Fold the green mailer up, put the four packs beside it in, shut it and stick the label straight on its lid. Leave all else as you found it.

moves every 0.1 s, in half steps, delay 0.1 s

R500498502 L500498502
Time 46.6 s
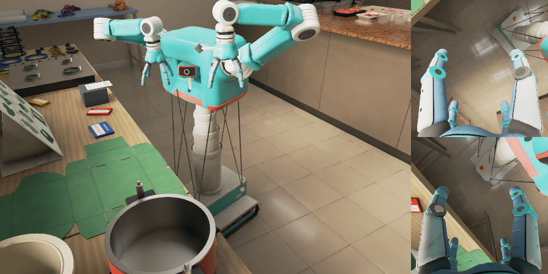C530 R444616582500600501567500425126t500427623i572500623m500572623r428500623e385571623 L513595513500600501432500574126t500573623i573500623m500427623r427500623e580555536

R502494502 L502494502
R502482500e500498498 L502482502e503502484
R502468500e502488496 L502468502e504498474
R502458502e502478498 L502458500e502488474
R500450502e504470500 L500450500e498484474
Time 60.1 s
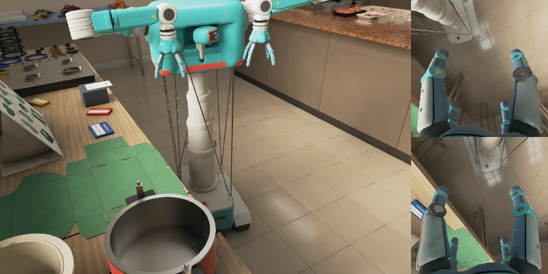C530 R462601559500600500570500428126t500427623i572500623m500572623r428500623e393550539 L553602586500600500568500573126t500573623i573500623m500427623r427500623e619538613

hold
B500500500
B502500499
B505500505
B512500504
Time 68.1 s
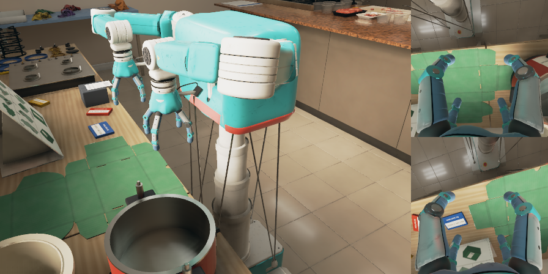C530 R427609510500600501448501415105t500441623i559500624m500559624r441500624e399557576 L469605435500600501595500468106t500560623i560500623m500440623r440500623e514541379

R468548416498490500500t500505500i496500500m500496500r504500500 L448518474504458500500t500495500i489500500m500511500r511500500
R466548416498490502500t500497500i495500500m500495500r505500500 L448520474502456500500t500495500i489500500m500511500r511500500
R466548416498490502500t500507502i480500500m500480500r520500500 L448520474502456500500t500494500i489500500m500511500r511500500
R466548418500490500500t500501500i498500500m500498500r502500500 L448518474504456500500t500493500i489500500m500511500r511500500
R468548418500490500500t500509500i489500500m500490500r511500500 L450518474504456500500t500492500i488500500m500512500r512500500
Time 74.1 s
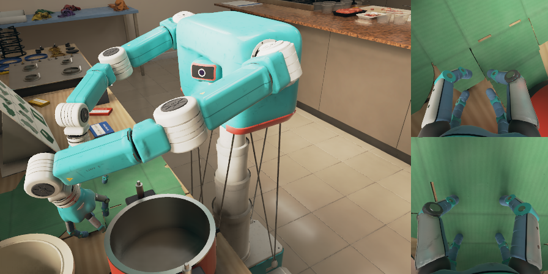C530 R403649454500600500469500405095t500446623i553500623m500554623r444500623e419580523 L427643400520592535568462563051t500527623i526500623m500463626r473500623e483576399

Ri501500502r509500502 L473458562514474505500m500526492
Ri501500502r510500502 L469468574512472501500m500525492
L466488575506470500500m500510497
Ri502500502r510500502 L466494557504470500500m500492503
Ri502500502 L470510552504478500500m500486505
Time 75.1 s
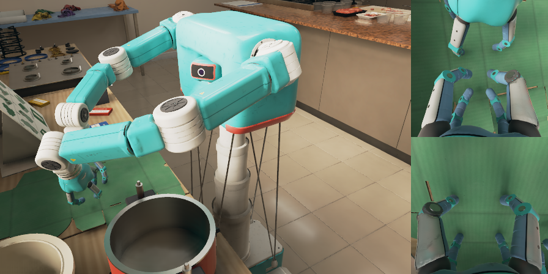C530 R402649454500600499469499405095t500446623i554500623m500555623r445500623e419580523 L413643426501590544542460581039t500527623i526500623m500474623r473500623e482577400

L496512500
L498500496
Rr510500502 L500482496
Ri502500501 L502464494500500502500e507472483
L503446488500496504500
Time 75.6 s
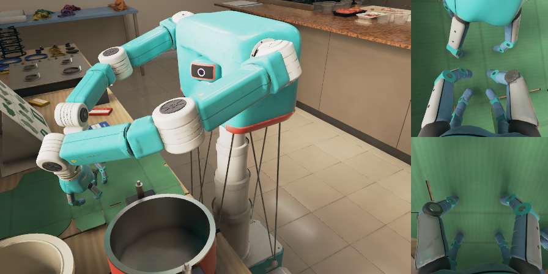C530 R402649454500600499469499405095t500446623i554500623m500555623r445500623e419580523 L413643427501590544543460581040t500527623i526500623m500474623r473500623e482578401

L507434483498492506500
L510424479497490510500
L511422481497488510500
L505450488498492506500
hold
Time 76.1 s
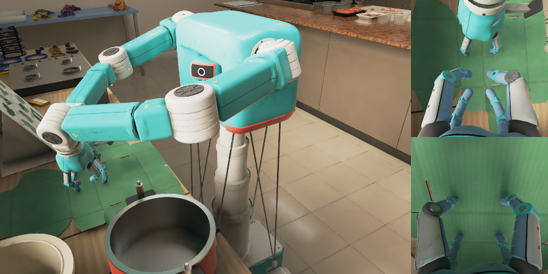C530 R402649454499600500469499405095t500446623i554500623m500555623r445500623e419580522 L415624423490591541539465585040t500527623i526500623m500474623r473500623e490566390

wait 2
L498500498
hold
Ri503500502r511500502 L496500496
L494502494
hold
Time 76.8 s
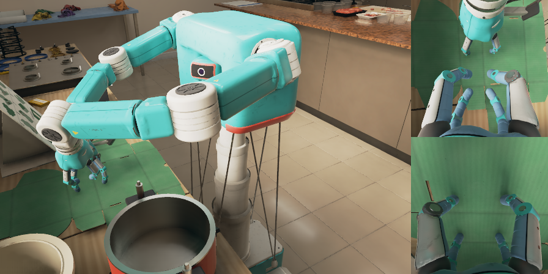C530 R402649454499600500469499405095t500446623i554500623m500555623r445500623e419580522 L415624422490590541539465585040t500527623i526500623m500474623r473500623e491565390

L498502496
hold
hold
L508506471496500502500
Ri503500501r510500501 L518514445490502503500
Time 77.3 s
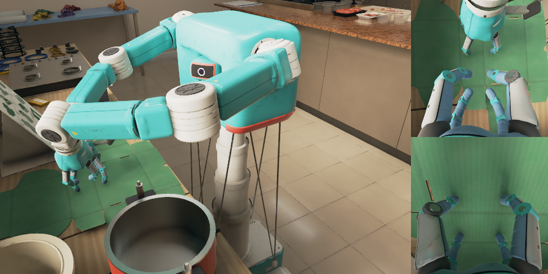C530 R402649454499600499469499405095t500446623i554500623m500555623r446500623e419580522 L415624422490591541539466586040t500527623i526500623m500474623r473500623e490565390

Ri502500501r510500501 L525522430486502503500e532496476
Re506514498 L529532426484504503500e530496478
L527546432480512498500
L524560444475520492500
L517564463477522488500
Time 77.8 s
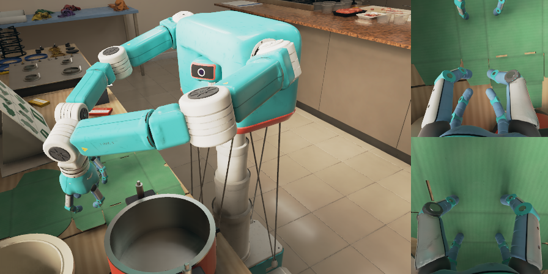C530 R402649454500600499469499405095t500446623i555500623m500555623r446500623e419580522 L423633403492596527545480587040t500527623i526500623m500474623r473500623e497565385

L510556477481518489500
L507548487487510493500
L501540492
L498534498
L496530500
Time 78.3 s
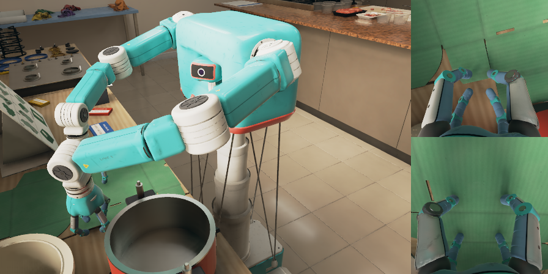C530 R402649454500600500469499405095t500446623i555500623m500555623r446500623e419580522 L426647399500599516554487583040t500527623i526500623m500474623r473500623e494571388

L494520506
Ri501500501 L491506513
L491504517
L491504515m500499501
L493504513
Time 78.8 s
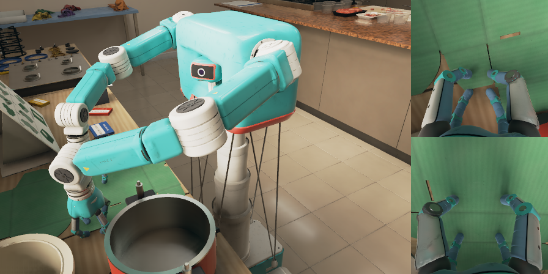C530 R402649454499600500469499405095t500446623i555500623m500555623r446500623e419580522 L424649401500599515553487584040t500527623i526500623m500473623r474500623e492573389

Lr499500500
Rr510500502
Ri501500502m500499500
L495504508506502502500
L494502506518502503500
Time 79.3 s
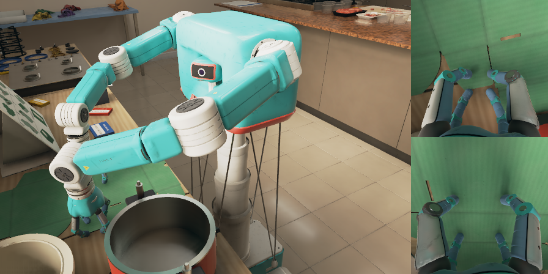C530 R402649454499600500469499405095t500446623i554500623m500554623r445500623e419580522 L424649401500599514553488584041t500527623i526500623m500473623r473500623e492573390

L496498506532502504500m500501501e506518498
L496498504539502509500
L496498504535502515500
L498498506522502526500m500503501
L499496510507502534500
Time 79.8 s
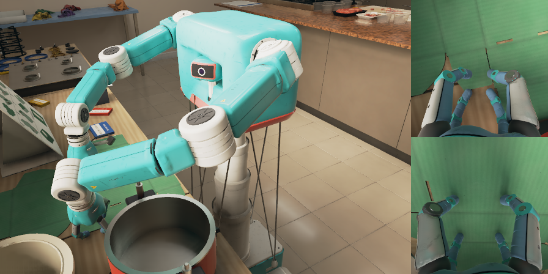C530 R403649454499600500469499405095t500446623i554500623m500554623r445500623e419579522 L425648401491592538554472579042t500527623i526500623m500471623r473500623e496577387

Ri502500502 L497494512497496534500m500504500
Rr511500501 L495494512492490531500
L493494515494480527500m500505499
L491494515498472520500m500506499e527482484
L489496515501468512500
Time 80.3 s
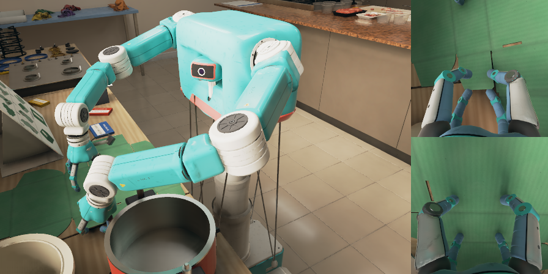C530 R402649454500600499469499405095t500446623i554500623m500554623r445500623e419579522 L425647402462588529549492587042t500527623i526500623m500471624r473500623e511576378

L487498515502466504500
L485500515502464502500m500506499
L485500513502466502500
L489498513504480502500m500507498
Ri502500501
